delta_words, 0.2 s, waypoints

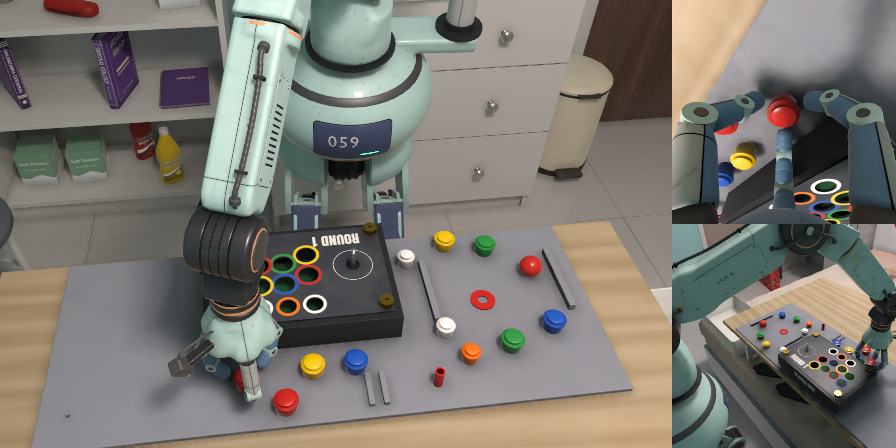R -116 769 496, -1 100 -1, -32 0 95, 44, tips 0 -30 147, 26 15 147, -26 15 147. Base. Camera 1583, 0 70 71, 100 -1 0

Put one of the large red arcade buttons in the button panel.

R right 0 close 10t500505500i496497500m504497500
